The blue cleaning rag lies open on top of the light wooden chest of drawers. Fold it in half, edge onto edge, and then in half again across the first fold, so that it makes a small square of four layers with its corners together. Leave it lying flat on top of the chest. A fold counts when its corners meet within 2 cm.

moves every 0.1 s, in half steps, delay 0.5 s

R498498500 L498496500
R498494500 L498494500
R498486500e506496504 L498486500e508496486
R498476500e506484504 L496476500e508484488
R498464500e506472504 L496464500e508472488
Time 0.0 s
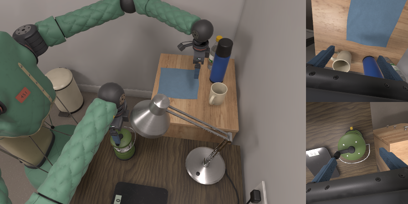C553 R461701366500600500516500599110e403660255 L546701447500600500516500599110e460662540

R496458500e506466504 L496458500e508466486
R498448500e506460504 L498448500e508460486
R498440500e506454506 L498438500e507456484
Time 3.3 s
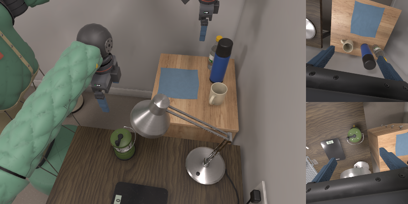C553 R461646365500600500516500599110e402605255 L546646447500600500516500599110e460607540

R536508615498500494500e587496589 L505548544
R536510611500500494493e581500593 L505546544500500500493
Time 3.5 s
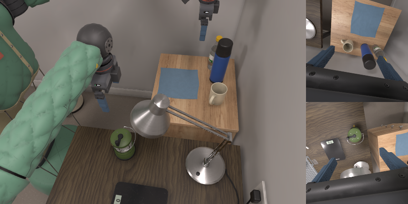C553 R461646366500600500516500599110e404605256 L546646448500600500516500599110e460608541

R532514609500498494500e575506592 L503544538500500498500
R532516607500498492492e573506602 L503546536500498498492
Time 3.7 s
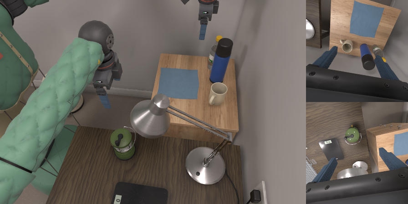C553 R463646372502600499516500599095e411605262 L546649450500600500516500599095e459609543

R533520605500500492500e567510602 L501548534
R533524605500500494492e561516600 L503548532500500500492
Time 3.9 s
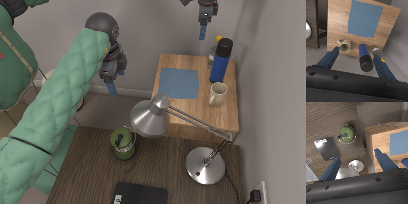C553 R467647384504600499515501599087e420603272 L547654455499600499515501599087e457612546

R534530605500498494500e557520602 L503552532
R533534605500498494493e554522606 L505552532498500500493
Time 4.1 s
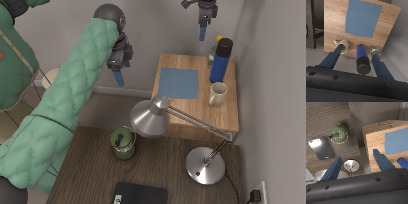C553 R472649396505600498515501599080e427603281 L548660459499600500515501599080e456614548

R531538601500500494500e547524604 L503552528
R531542599500500492492e541528601 L501554528500498500492
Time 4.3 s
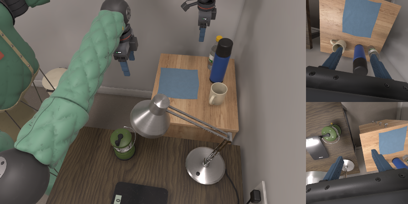C553 R475651408508600498515501599072e434603291 L549665463500600499515501599072e455617551

R529546595500498492500e537532603 L503552526
R529552595500498492493e533534605 L503554524500500500492
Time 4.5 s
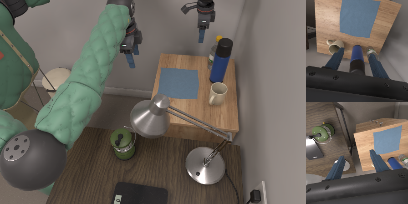C553 R479654419510599497515501599064e440604302 L549671467500600499515501599064e454620553

R529558591500500494500e527540599 L503554522
R529564589500500494492e523542601 L501558522500498500493
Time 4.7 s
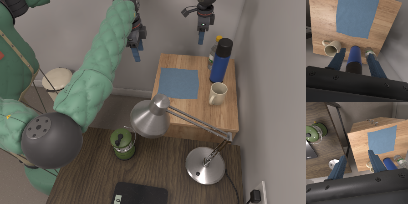C553 R483658430511599497514502599057e445605313 L550677471500600498515502599057e453622554

R527568585500498494500 L501556520e502532492
R525572579500498492496 L501556518500500498496e502528492
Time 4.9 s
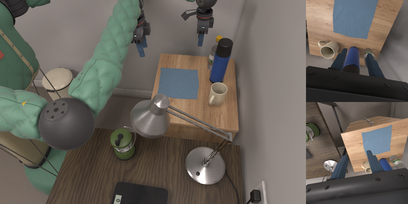C553 R487663441514599496514502599049e449607323 L550683474500600498514502599049e452624556

R522580575500498492500 L501556518500500498500e506530488
R522586569500500492500 L501558516e506536486
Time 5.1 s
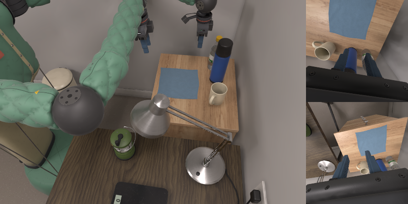C553 R490669451516599496514502599042e452610333 L551689476499600498514502599041e451627556

R520590563500500494500 L500556514498498500500e506534486
R520592557500498494500 L500558512
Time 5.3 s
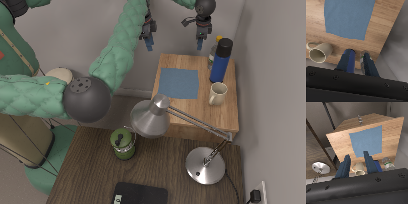C553 R493676461518598495514502599034e454613343 L551696479499600498513502599034e451630557

R516598550500498494500 L500558512
R513600544498498492500 L498560510
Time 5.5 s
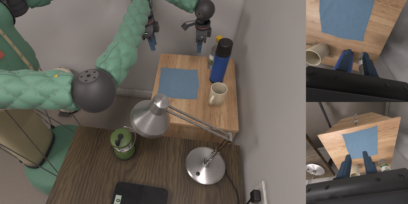C553 R496684469520598495513502599030e455618352 L552702481500600498514502599030e450632558

R511600538e488568570 L498558508
R509592532500500494500e486562560 L500550508
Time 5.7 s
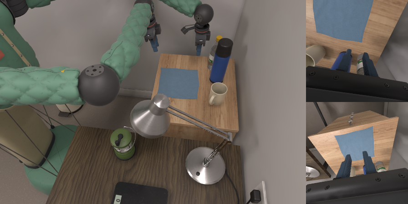C553 R499694477522597494513503599030e455623360 L552709483500600498513502599030e450634558

R507578522500500492500e488552552 L500540506
R502558514 L498530502
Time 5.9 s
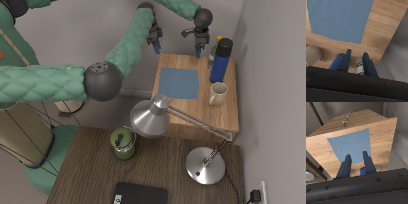C553 R501704483524597494513503599030e455629367 L553715484500600497512503599030e449637557

R500530504500498496500 L496516500500498500500
hold
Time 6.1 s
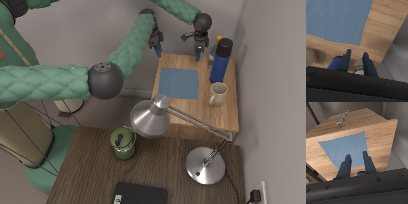C553 R502715488526596493512504599030e454635374 L553722486499600497513503599030e449640557

hold
L498494498
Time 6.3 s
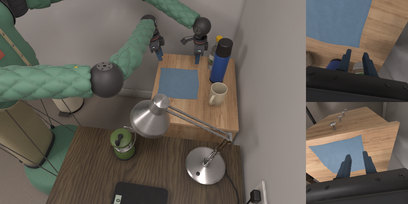C553 R503725491528596493512504599030e453640378 L553728487500600497512503599030e449643556

hold
hold
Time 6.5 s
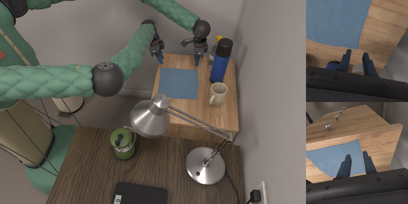C553 R504731493529595493512504599030e452642380 L553731487499600497512503599030e449644556

L498494498
R496494498 L496492498
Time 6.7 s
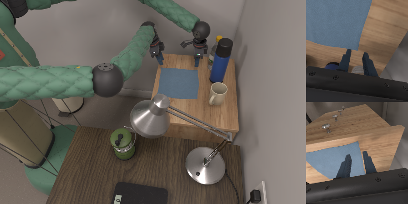C553 R504731493530595493512504599030e452642380 L553731487499600497512503599030e449644556

hold
hold
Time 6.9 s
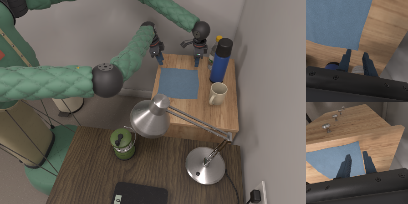C553 R504731493530595493512504599030e452642380 L553731487500600497512503599030e449644556

R498496498
L498496498
R500506500 L500508498e509510480
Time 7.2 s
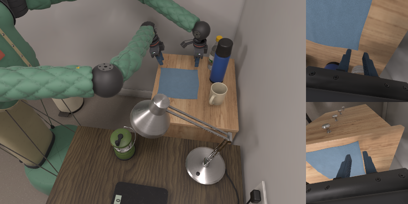C553 R504731493530595493512504599030e452642380 L553731487499600497512503599030e449644556

R502532500 L502536498e515522469
R504550502 L502554498
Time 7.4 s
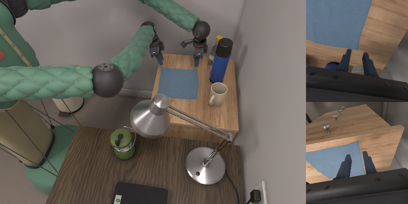C553 R504731493530595493512504599030e452642379 L553731487500600497512503599030e449644556

R502550500 L500552498
R500532498 L500534500
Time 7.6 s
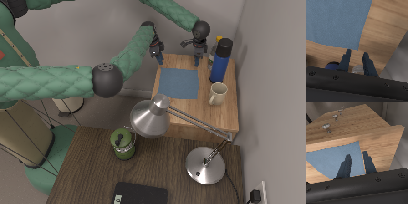C553 R504731493530595493512504599030e452642379 L553731487500600497512503599030e449644556

R496520498 L496518498
R496512498 L496510498
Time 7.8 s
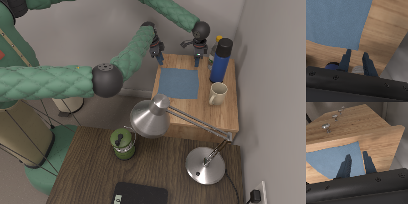C553 R504733493530595493512504599030e452644380 L553734487500600497512503599030e450644555

R498504498 L498504498
R498502498500500500493 L498502498500500500492
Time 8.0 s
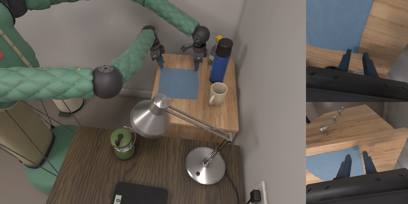C553 R505740493530595493512504599030e451648382 L554740487499600497512503599030e450647553

R498502496 L498502494
R498502492500500500485 L498502492500500500485
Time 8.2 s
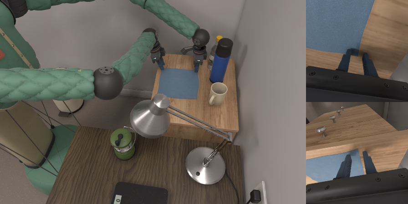C553 R505742493530595493512504599030e450649382 L554743487499600497512503599030e450649553

R498502490 L496502492
R498502490500500500493 L496502494500500500493
